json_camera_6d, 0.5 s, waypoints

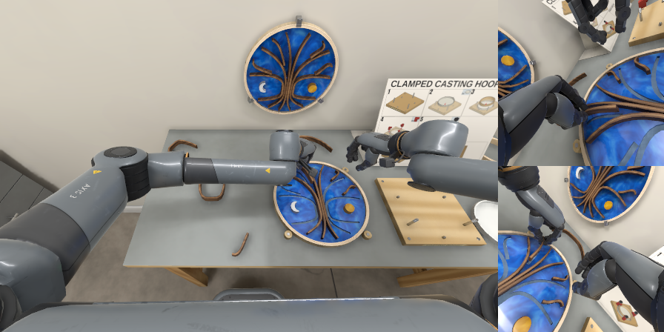R 323 -11 603, 0 59 81, -28 -78 57, 16, tips 16 30 124, 25 63 125, 6 63 124, -13 40 67. L 179 -4 685, 6 54 84, -65 66 -38, 0, tips 16 -40 123, 24 -55 125, 6 -55 124, -14 -43 56. Base. Camera 610, 0 -59 -81
{"right": {"position": [0.323, -0.011, 0.603], "rotation": [-0.961, 0.224, -0.164, -0.278, -0.776, 0.566], "gripper": 0.016, "thumb": [0.016, 0.030, 0.124], "index": [0.025, 0.063, 0.125], "middle": [0.006, 0.063, 0.124], "ring": [-0.013, 0.040, 0.067]}, "left": {"position": [0.179, -0.004, 0.685], "rotation": [0.757, 0.520, -0.396, -0.650, 0.659, -0.378], "gripper": 0.000, "thumb": [0.016, -0.040, 0.123], "index": [0.024, -0.055, 0.125], "middle": [0.006, -0.055, 0.124], "ring": [-0.014, -0.043, 0.056]}, "base": [0.000, 0.000, 0.000]}

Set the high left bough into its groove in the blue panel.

{"right": {"position": [0.322, -0.011, 0.602], "rotation": [-0.961, 0.225, -0.164, -0.278, -0.776, 0.566], "gripper": 0.016, "thumb": [0.016, 0.030, 0.124], "index": [0.025, 0.063, 0.124], "middle": [0.006, 0.063, 0.124], "ring": [-0.013, 0.040, 0.067]}, "left": {"position": [0.181, -0.002, 0.689], "rotation": [0.757, 0.519, -0.397, -0.650, 0.662, -0.374], "gripper": 0.000, "thumb": [0.022, -0.066, 0.110], "index": [0.023, -0.038, 0.117], "middle": [0.006, -0.044, 0.118], "ring": [-0.013, -0.043, 0.056]}, "base": [0.000, 0.000, 0.000]}
